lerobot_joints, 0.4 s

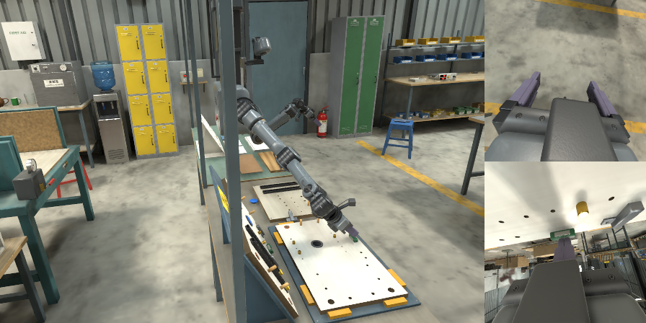R joints 42 39 95 47 1 -88 84, 366 -844 57, 70 3 -71, -3 100 1, 0. L joints 24 4 -2 108 8 -88 -7, 643 271 205, 69 6 -72, 2 -100 -6, 94. Torso joints 419. Base. Camera -229 -1850 821, 14 92 -37, 99 -16 -4
{"right_j1.pos": 41.6, "right_j2.pos": 39.5, "right_j3.pos": 94.7, "right_j4.pos": 47.2, "right_j5.pos": 1.4, "right_j6.pos": -88.4, "right_j7.pos": 84.4, "right_grip.pos": 0, "left_j1.pos": 23.9, "left_j2.pos": 4.5, "left_j3.pos": -2.2, "left_j4.pos": 107.5, "left_j5.pos": 8.5, "left_j6.pos": -87.6, "left_j7.pos": -6.5, "left_grip.pos": 100, "t1.pos": 419.4, "forward.pos": 0.0, "left.pos": 0.0, "turn_left.pos": 0.0}

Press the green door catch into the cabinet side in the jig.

{"right_j1.pos": 41.8, "right_j2.pos": 39.1, "right_j3.pos": 94.5, "right_j4.pos": 48.1, "right_j5.pos": 1.9, "right_j6.pos": -88.8, "right_j7.pos": 83.8, "right_grip.pos": 5, "left_j1.pos": 24.1, "left_j2.pos": 4.5, "left_j3.pos": -2.0, "left_j4.pos": 107.7, "left_j5.pos": 8.4, "left_j6.pos": -87.9, "left_j7.pos": -6.7, "left_grip.pos": 100, "t1.pos": 417.3, "forward.pos": 0.1, "left.pos": -0.2, "turn_left.pos": 0.0}
